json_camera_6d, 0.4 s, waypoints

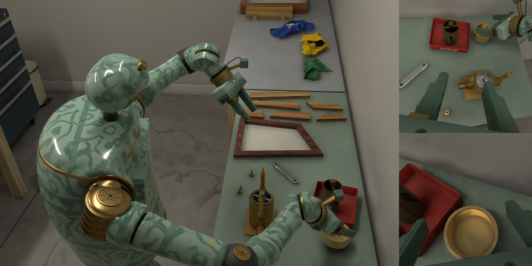R 418 263 1298, 71 30 64, 43 53 -73, 98. L 151 -64 1326, 62 76 18, -47 55 -69, 44. Base. Camera 1104, -7 -81 -59
{"right": {"position": [0.418, 0.263, 1.298], "rotation": [0.559, -0.793, -0.242, 0.434, 0.529, -0.729], "gripper": 0.098}, "left": {"position": [0.151, -0.064, 1.326], "rotation": [0.629, -0.342, -0.698, -0.469, 0.549, -0.692], "gripper": 0.044}, "base": [0.000, 0.000, 0.000]}

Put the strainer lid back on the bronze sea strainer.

{"right": {"position": [0.422, 0.315, 1.338], "rotation": [0.559, -0.793, -0.243, 0.433, 0.528, -0.730], "gripper": 0.098}, "left": {"position": [0.151, -0.064, 1.326], "rotation": [0.629, -0.342, -0.698, -0.470, 0.548, -0.692], "gripper": 0.044}, "base": [0.000, 0.000, 0.000]}
